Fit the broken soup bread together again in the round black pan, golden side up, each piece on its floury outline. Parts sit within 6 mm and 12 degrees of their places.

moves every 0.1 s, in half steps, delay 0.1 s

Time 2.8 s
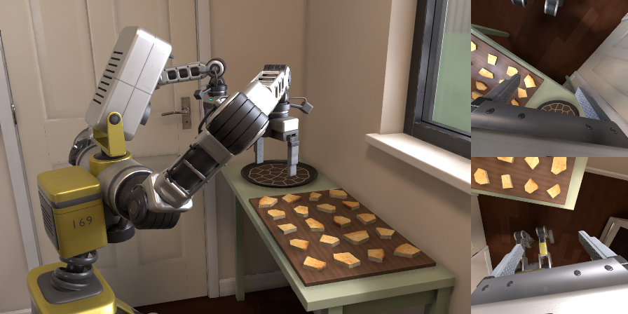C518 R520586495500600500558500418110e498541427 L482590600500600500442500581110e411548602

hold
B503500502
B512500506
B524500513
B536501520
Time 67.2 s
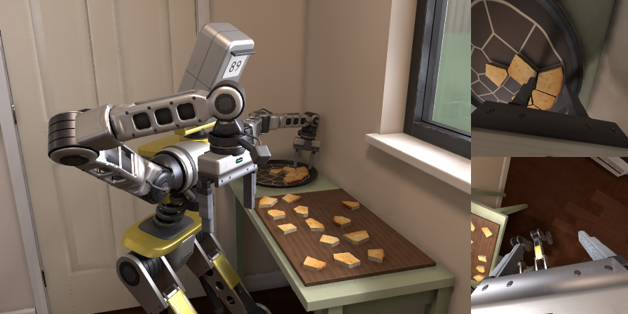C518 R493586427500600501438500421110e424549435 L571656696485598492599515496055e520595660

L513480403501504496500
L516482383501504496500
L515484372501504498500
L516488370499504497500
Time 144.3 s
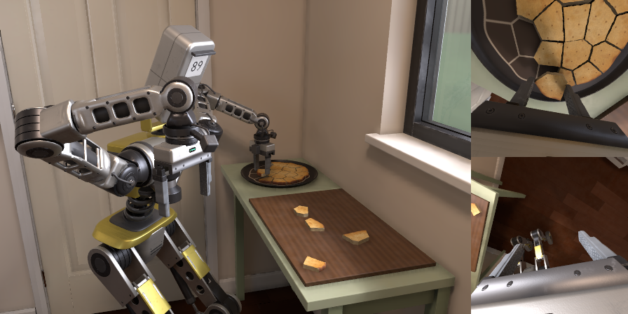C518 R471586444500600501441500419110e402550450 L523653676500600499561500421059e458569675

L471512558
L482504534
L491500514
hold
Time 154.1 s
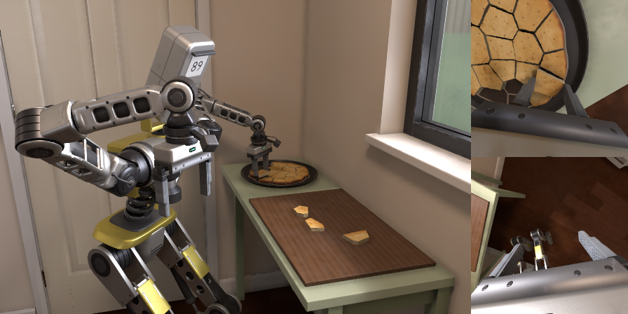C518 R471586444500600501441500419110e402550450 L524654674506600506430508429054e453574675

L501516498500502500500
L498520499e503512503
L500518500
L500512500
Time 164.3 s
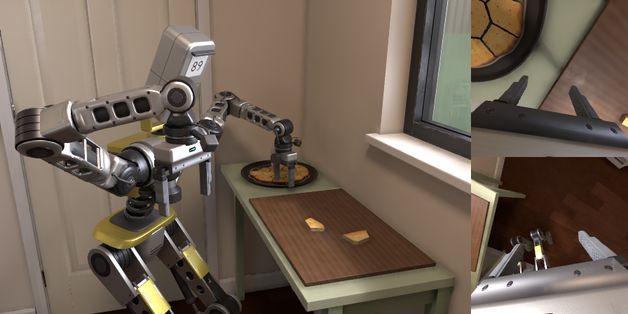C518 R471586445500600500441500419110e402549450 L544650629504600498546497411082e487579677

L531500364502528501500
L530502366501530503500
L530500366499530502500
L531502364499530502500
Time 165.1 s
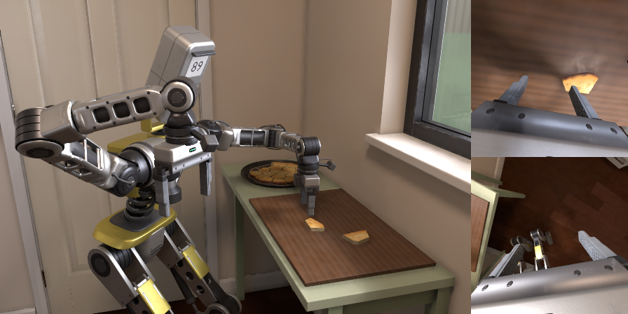C518 R471586444500600500441500419110e402550450 L557651572501600500506500400082e535607643

L514508437499514502500
L507504462500510500500
L504500482
L502500494
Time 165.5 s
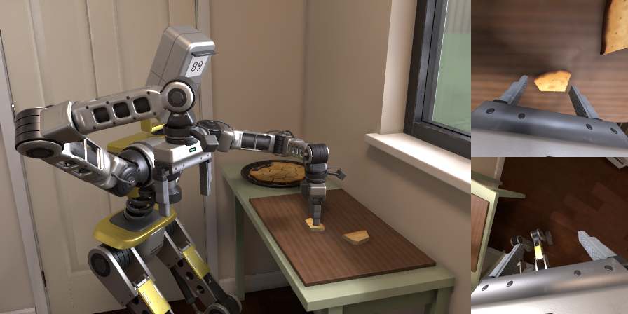C518 R471586444500600500441500419110e402550450 L559652560500600501496501400082e541610629

hold
hold
hold
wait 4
L499514502
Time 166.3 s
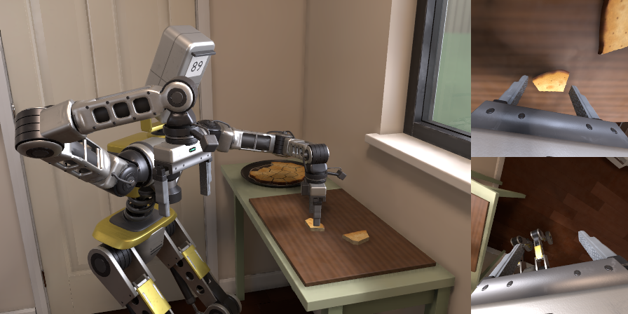C518 R471586444500600501441500419110e402550450 L559652560500600500496501400082e541610628

L499528502497500501500
L499524502
L500510500
L500502500
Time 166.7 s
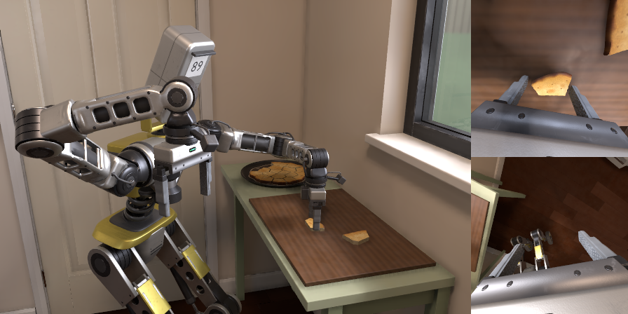C518 R471586445500600501441500419110e402550450 L559656560500600499496499400082e541611629

hold
L500500500500500500486
L500500500
hold
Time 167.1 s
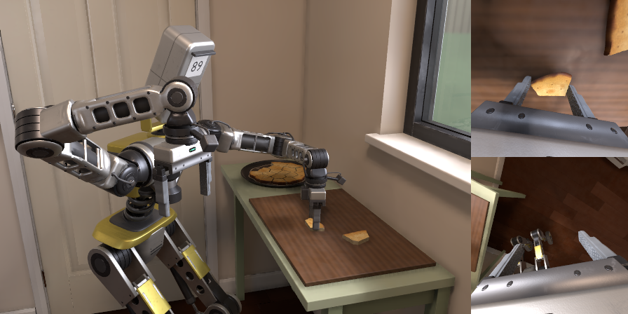C518 R471586444500600501441500419110e402550450 L559657560500600499496499400071e541611629

hold
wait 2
L500482500
L497466508500496500500
L491464533500484500500
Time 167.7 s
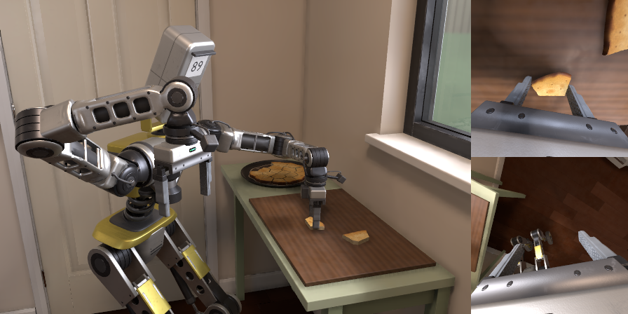C518 R471586444500600501441500419110e402550450 L559654560500600499497499400069e541611629

L482474564500470500500
L473486596499454502500
L467496618499444502500
L464500627499440502500
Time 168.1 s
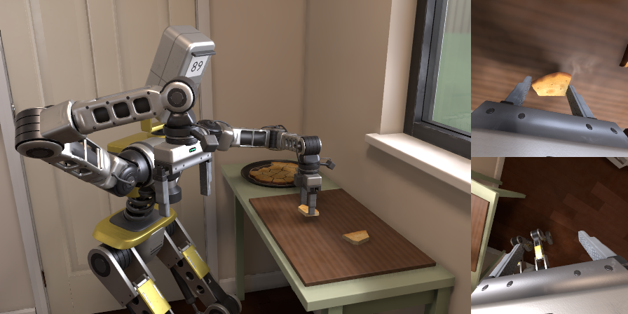C518 R471586444500600501441500419110e402550450 L555650576500600499523499403069e536607641

L462500627499438502500
L463500625501438503500
L464500627501440504500
L464500627501440504500
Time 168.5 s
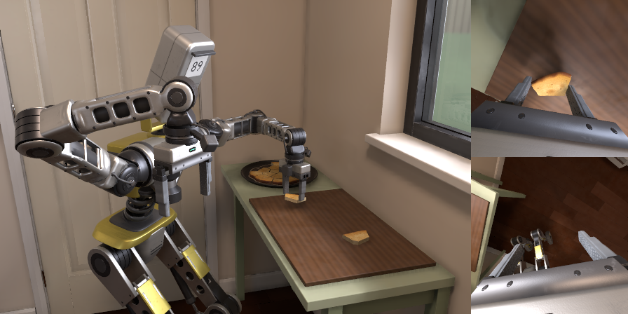C518 R471586444500600501441500419110e402550450 L547650602499600498563499422069e517597665

L463500629501438503500e371420552
L464498627501438503500
L464498627499440502500
L463500629501440504500
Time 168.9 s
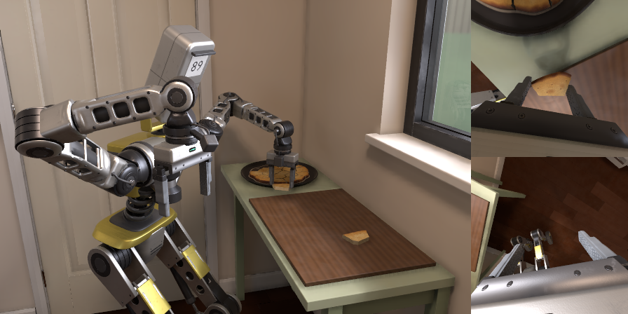C518 R471586444500600501441500419110e402549450 L539650629498600497591500458069e491580677

L463500629501438504500
L464500627501438503500e418472492
L464498627503440503500e431480491
L464500627502440505500e446488492
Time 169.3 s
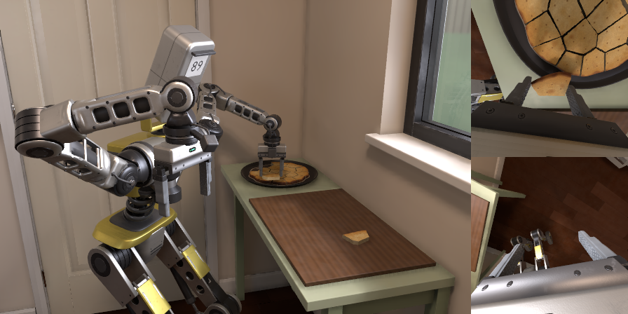C518 R471586444500600501441500419110e402549450 L531650657498600496600503502069e469570676

L464502627502440505500e460492492
L465510625501440503500e474498495
L465516623503440503500e485506499
L469518608503448503500
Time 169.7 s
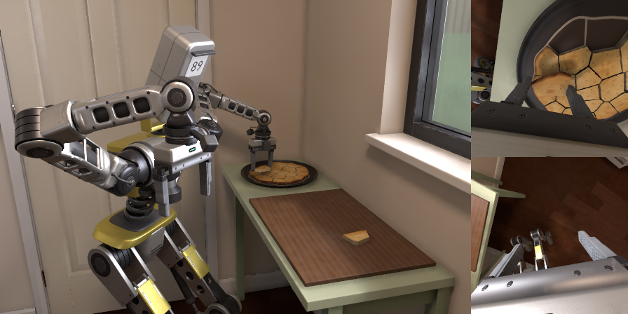C518 R471586444500600501441500419110e402549450 L524651684497600495589505545069e460569675

L474516586501458503500
L483510560501472503500
L490504535501484503500
L497500516502494501500
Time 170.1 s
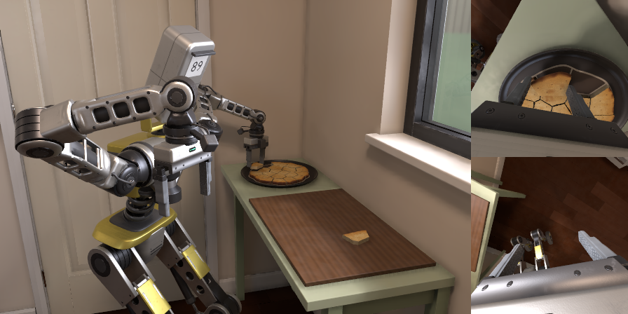C518 R471586445500600501441500419110e402550450 L519654700496600495573507568069e460571676

hold
hold
hold
L501508498
L501516498
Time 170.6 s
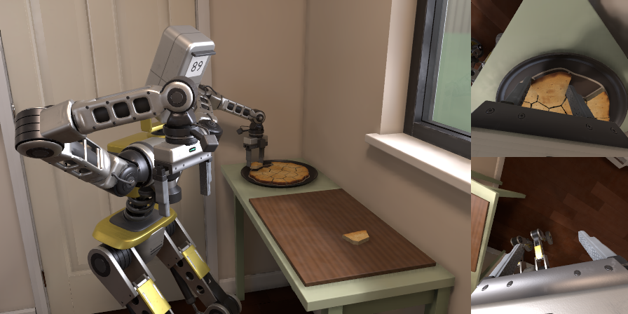C518 R471586444500600501441500419110e402550450 L518654701496600496572506569069e461571676

L501520498
L503518499
L500514500500498500500
L500508500
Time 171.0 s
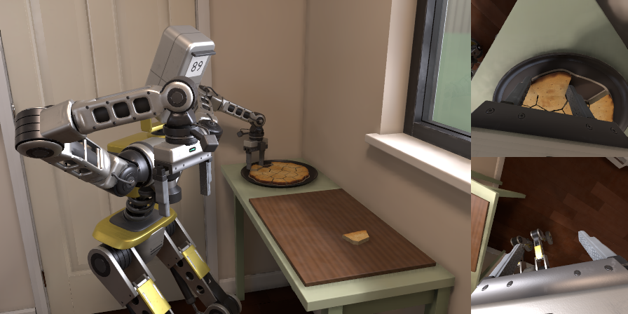C518 R471586444500600501441500419110e402550450 L519657701496600496572506569069e462572676

hold
L500500500500500500505
hold
hold
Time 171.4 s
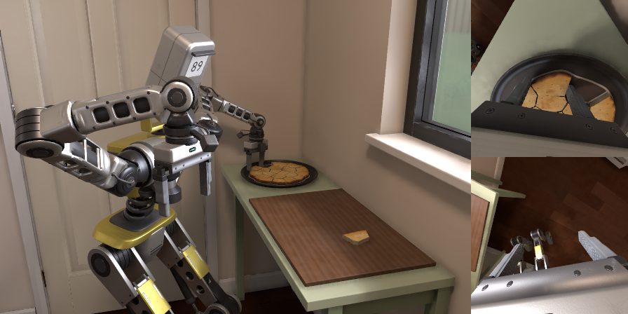C518 R471586444500600501441500419110e402550450 L519658701496600496572506569075e462572676

hold
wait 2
L501486498
L503474492500502500500
L513472469500510500500e493488495
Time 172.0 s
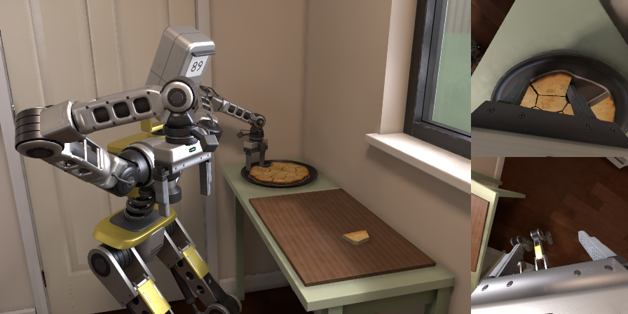C518 R471586445500600500441500419110e402550450 L519658701496600496572506569074e462572676

L528478438499520497487e497492497
L541480406499530497500e507490498
L548480388501536498500e522490499
L551484378499538497500e531496502
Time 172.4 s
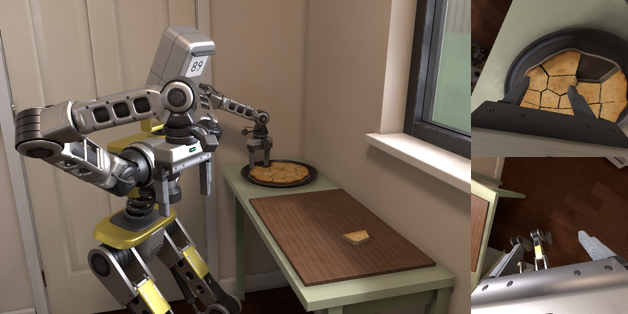C518 R471586445500600500441500419110e402550450 L524652689496600496580505559074e461569675

L552490376498538499500e545502505
L554494377499538497500e557510507
L554500377499538497500e569522507
L552500376499538497500
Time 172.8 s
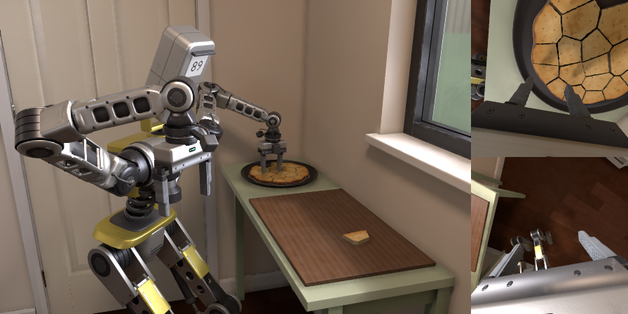C518 R471586444500600500441500419110e402549450 L535650663496600497594504534061e471569676

L552500376499538497500
L552500376499538497500
L554502377499538497500
L553502379499538497500
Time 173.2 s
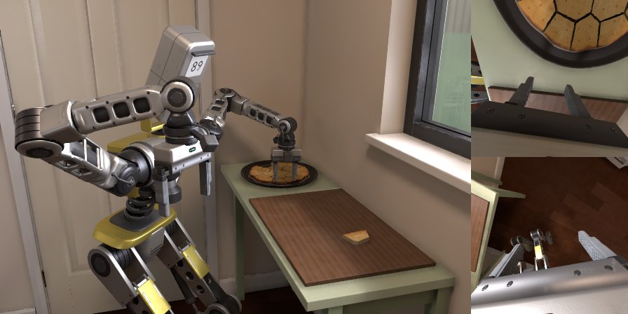C518 R471586444500600500441500419110e402550450 L546650636497600498600503507061e489577676

L553500379499538497500
L552500376499538497500
L554500375499538497500
L554500375501538498500e603574407
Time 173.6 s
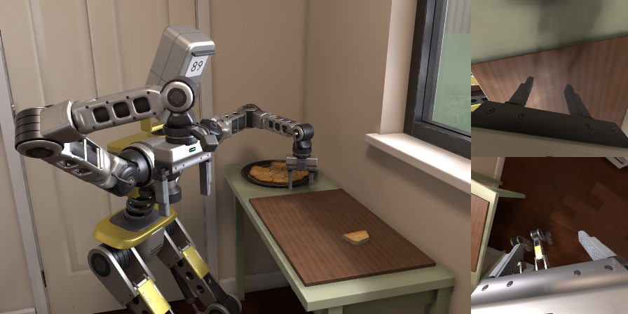C518 R471586444500600500441500419110e402550450 L557650611498600498598501479061e513594668

L553500374501538498500
L552500376501540498500
L552502376501540498500
L552500376499538497500
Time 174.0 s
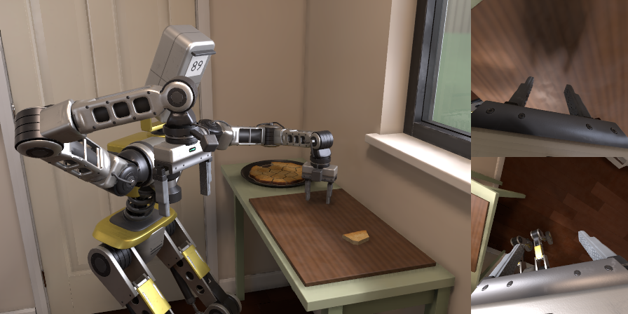C518 R471586444500600500441500419110e402549450 L569650584498600499588501452061e533607646

L552502376499538497500
L552508376499538497500
L551512378501538498500
L546514393501534498500
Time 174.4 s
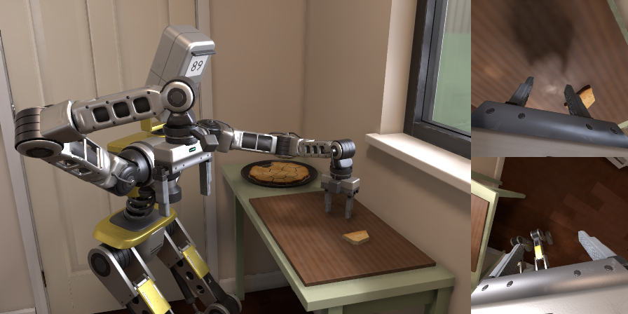C518 R471586444500600500441500419110e402549450 L580650558499600500571501430061e544610619

L537512413499528497500
L527508442499518497500
L516504465499510497500
L509502486
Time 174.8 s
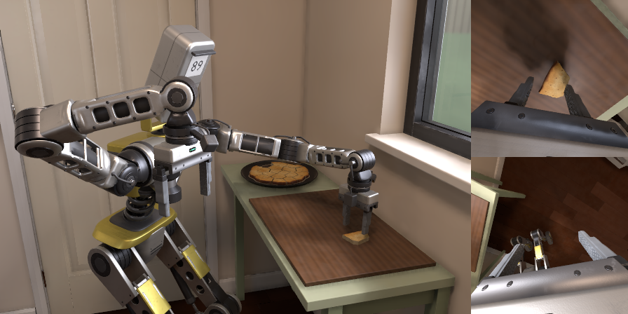C518 R471586444500600500441500419110e402549450 L588652539499600501555501417061e545606596

hold
hold
hold
L501516498
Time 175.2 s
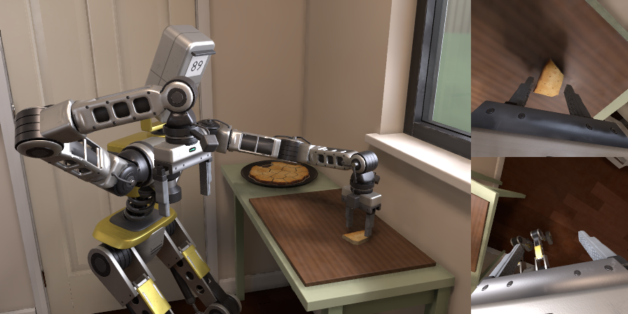C518 R471586444500600500441500419110e402549450 L589652538500600500554500416061e545606594

L501528498
L501524498500502500500
L502510501
L500504500
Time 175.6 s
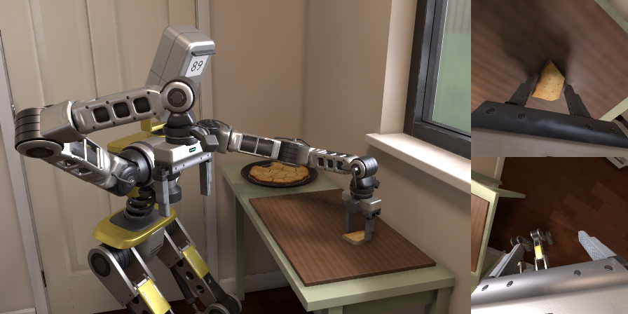C518 R471586444500600501441500419110e402549450 L589656537500600500553500415061e544608594

hold
L500500500500500500487
hold
hold
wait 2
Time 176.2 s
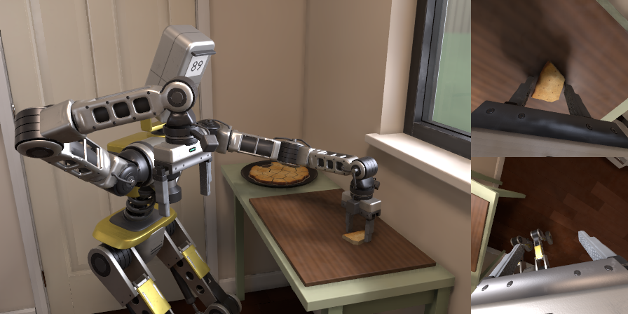C518 R471586444500600501441500419110e402549450 L589657537500600500553500415061e544608594

hold
hold
hold
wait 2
L499482502
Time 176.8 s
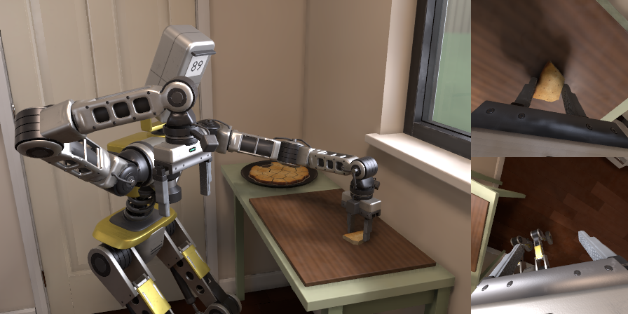C518 R471586444500600501441500419110e402549450 L589657537500600500553500415050e544608594

L497466508
L490464535500498500500
L479474567498496499500
L469486601498496499500
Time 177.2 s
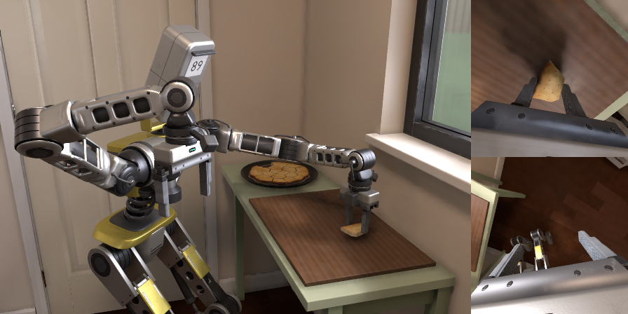C518 R471586444500600501441500419110e402549450 L587651542501600500554500416050e545606598

L461496622498496499500
L457500633500494500500
L455500635500494500500
L455500635498494499500
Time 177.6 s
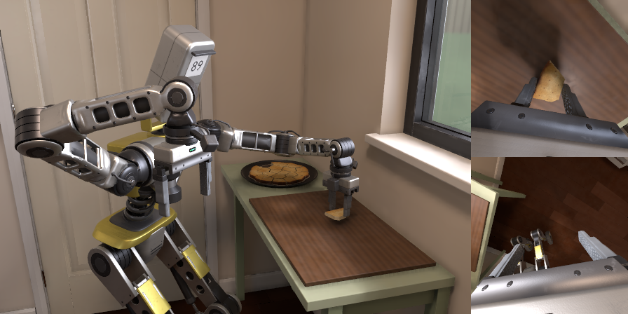C518 R471586444500600501441500419110e402549450 L579650568502600499557498418050e542609625

L455502635497494501500
L457502635499494502500
L457500633500496500500
L457498633498496499500
